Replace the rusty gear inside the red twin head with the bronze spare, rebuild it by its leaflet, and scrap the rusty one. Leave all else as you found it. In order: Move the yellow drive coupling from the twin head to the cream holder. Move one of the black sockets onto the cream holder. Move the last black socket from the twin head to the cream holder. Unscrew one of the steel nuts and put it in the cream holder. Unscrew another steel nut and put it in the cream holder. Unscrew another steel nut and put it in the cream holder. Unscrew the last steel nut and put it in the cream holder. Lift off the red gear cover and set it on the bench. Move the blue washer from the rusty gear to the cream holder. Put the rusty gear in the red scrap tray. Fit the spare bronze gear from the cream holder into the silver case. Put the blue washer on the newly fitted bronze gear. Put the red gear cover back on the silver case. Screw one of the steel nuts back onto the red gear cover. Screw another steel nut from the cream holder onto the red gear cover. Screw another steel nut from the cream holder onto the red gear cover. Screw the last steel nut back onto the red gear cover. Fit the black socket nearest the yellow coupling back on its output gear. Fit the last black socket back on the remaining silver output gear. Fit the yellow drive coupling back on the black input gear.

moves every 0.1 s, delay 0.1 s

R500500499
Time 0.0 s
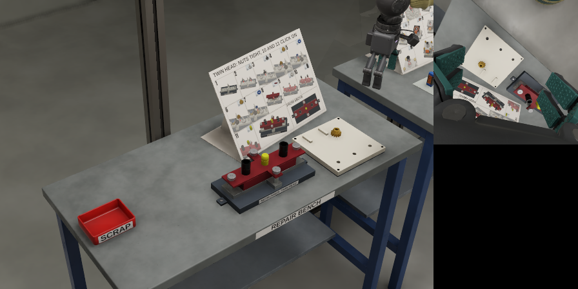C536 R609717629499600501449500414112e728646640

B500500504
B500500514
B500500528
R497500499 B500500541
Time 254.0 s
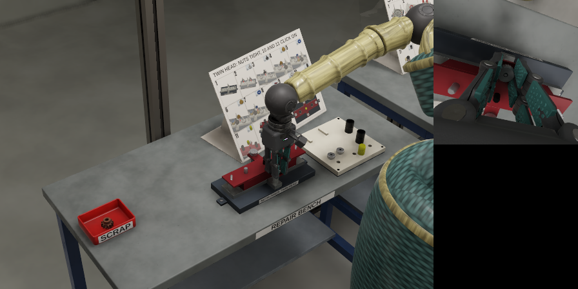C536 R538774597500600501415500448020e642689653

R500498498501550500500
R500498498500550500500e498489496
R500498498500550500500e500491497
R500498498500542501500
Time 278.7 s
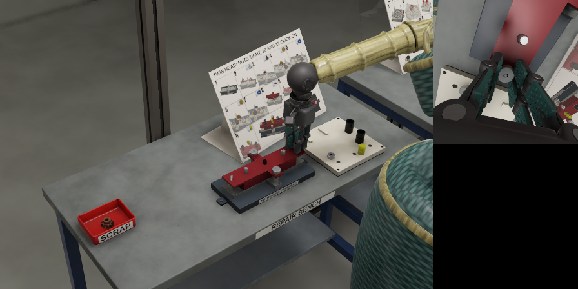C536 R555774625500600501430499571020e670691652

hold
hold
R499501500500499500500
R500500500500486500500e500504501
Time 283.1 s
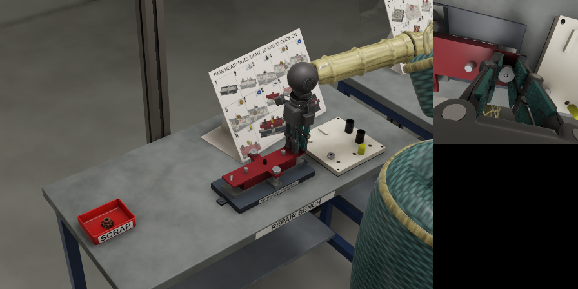C536 R555773625499600501589500545020e672703655

R500499499501550500500e500497500
R501499500500550500500
R500499499500550500500e500496499
R500499499501551500500
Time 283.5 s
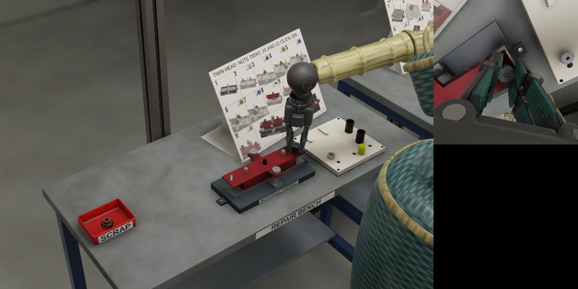C536 R555773625500600500596501471020e671702655

R501499499501550500500e500495499
R501499499501550500500
R501499499501550500500e499496499
R501499499501550500500
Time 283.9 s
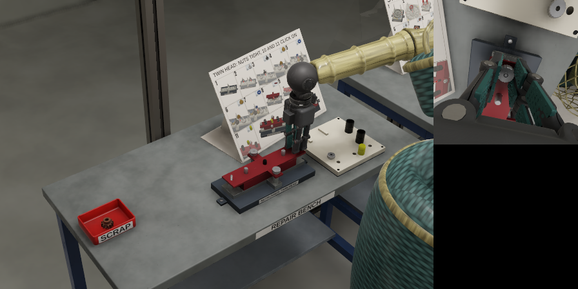C536 R555774625500600500549501413020e671699654

R501499499501550500500e500496499
R501499499501550500500
R500499499501550500500e499494499
R500499499501550500500e498495499
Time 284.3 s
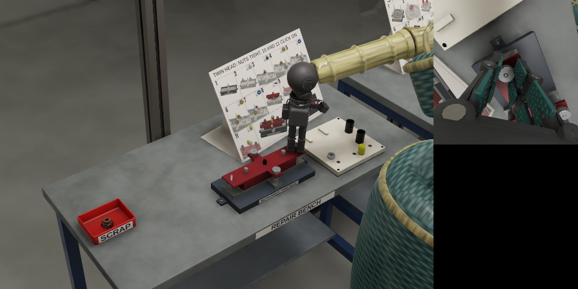C536 R555774625499600500476500403020e671698654

R500499499501550500500
R500499499500550500500e499495499
R500499498500550500500
R500499498500550500500e499496499
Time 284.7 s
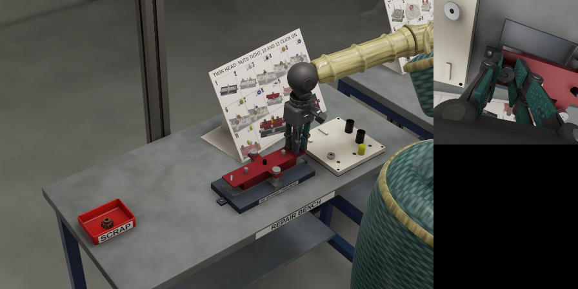C536 R555774625499600501415500447020e671695653

R500499498500550500500
R500499498500550500500e499495499
R500499498500550500500
R500498498500550500500e500496499
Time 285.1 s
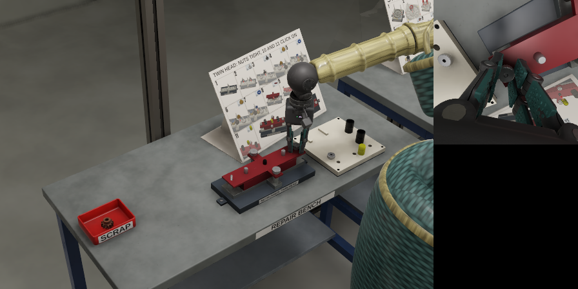C536 R555774625500600501402499520020e671693653

R500498498500542500500
R500498498500523500500
hold
hold
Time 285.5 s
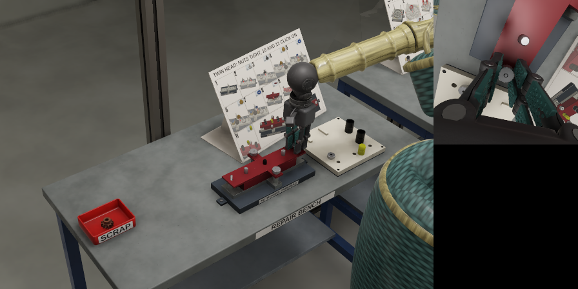C536 R555774625500600501429499570020e670691652

R500498498500500500511
hold
hold
R499500500
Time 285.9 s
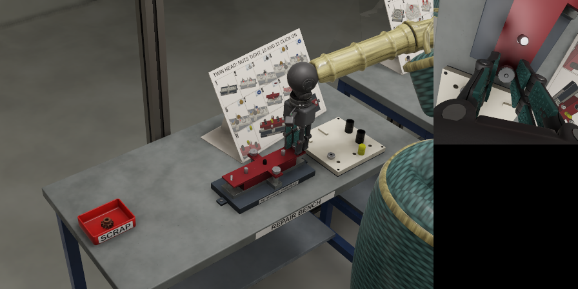C536 R555773625500600501430499571032e670691652

R499500501500498500500
R500500500500482500500e500504501
R500500499500463500500
R500500499500453500500e501505501
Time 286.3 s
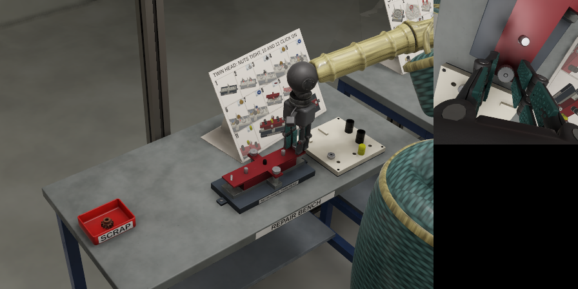C536 R555773625500600501422499563031e670692653

R500500500500450500500e501506501
R500500500500450500500e500506501
R500499499500450500500e501508502
R499499499500450499500
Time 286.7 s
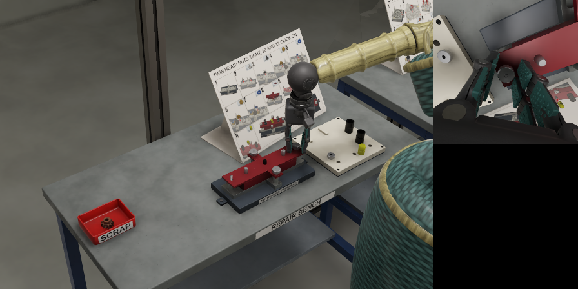C536 R555773625499600501400499494031e671694653

R500500500500450499500e499504501
R500500500500450500500
R500500500500450500500e500506501
R500500500500450500500
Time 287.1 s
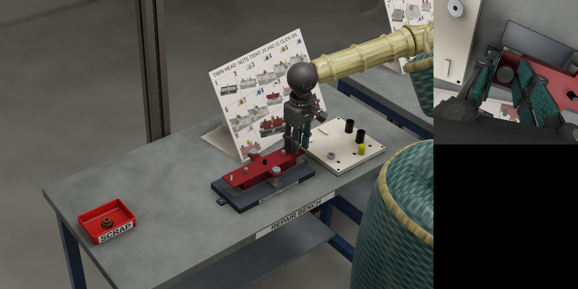C536 R555773625500600501432500427031e671696654

R500500499500450500500e501506501
R500499499500450500500
R500500500500450499500e500507502
R499500500500450499500
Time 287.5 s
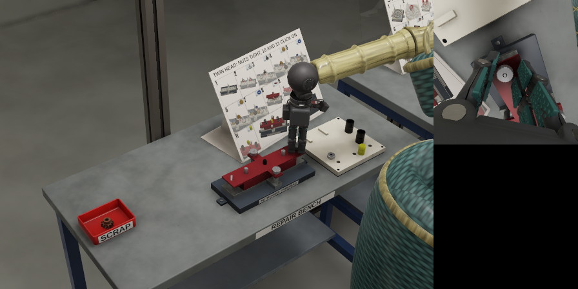C536 R555773625499600501501501400031e671698654

R499500499500450500500e500505501
R500499499500450500500
R501500499500450500500e501504500
R500500500500450499500
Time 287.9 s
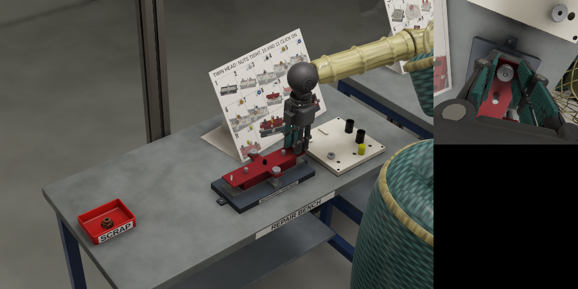C536 R555773625500600501570501429031e671700654

R499500500500450499500e500507502
R499499500499450500500
R500500499499450500500
R500500499500450500500e501505501
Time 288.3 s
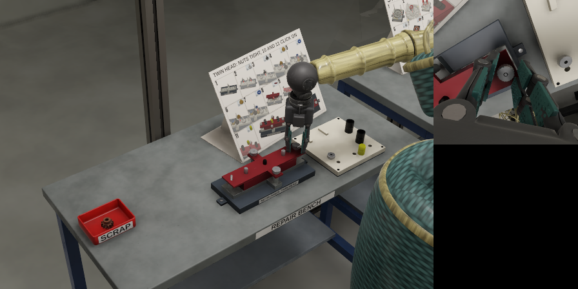C536 R555773625500600501600500497031e671702655

R500500499500450500500
R500500500500464500500
R500500500500484500500
hold
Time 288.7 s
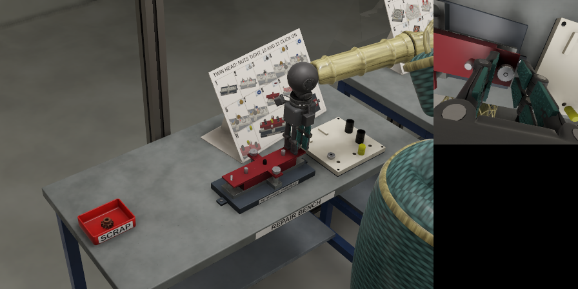C536 R555773625500600501580500560031e672703655

hold
R499499500500500500469
hold
hold
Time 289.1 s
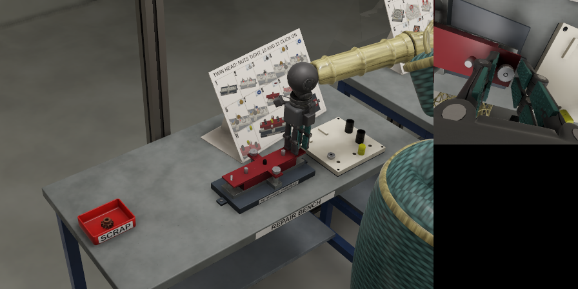C536 R555773625500600501578500563030e672703655

hold
hold
R500499499501514500500e500501500
R501499499501534500500
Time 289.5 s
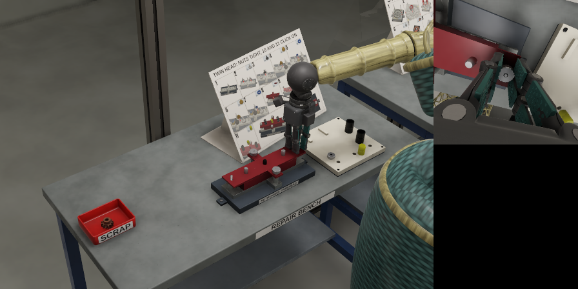C536 R555773625500600501578500563020e672703655

R501499499500546500500e500497499
R500499499500549500500
R501499499501551500500e500497500
R501499499501551500500
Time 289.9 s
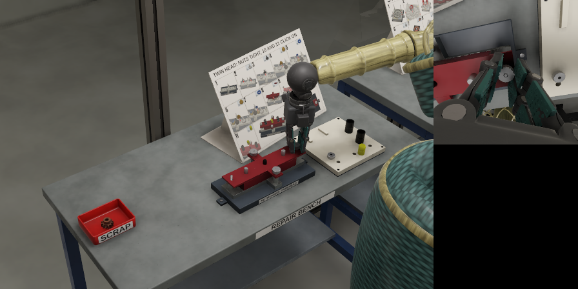C536 R555773625500600501600500507020e671702655

R501499499500550500500e500496499
R501499499500550500500
R501499499501550500500e500496499
R501499499501550500500
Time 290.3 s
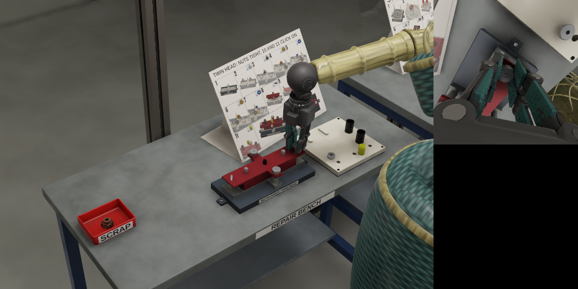C536 R555774625500600501576501435020e671700655

R501499499501550500500e501498500
R500499499501550500500
R500499499501550500500
R500499499501550500500e500495499
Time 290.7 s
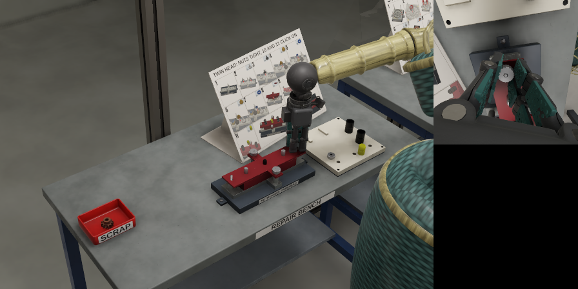C536 R555774625500600501511501401020e671699654

R500499499501550500500
R500499499501550500500e499495499
R500499499501550500500
R500499499501550500500e500495499
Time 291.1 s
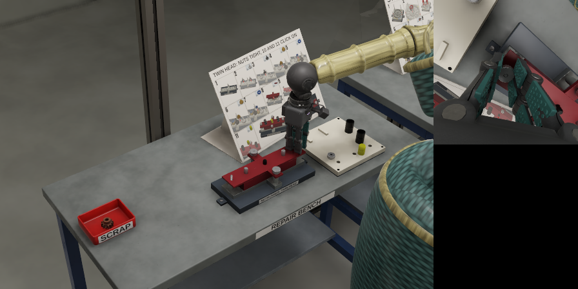C536 R555774625500600501439500420020e671697654

R500499499501550500500
R500499499501550500500e500495499
R500499499501551500500
R500499499501551500500e500495499
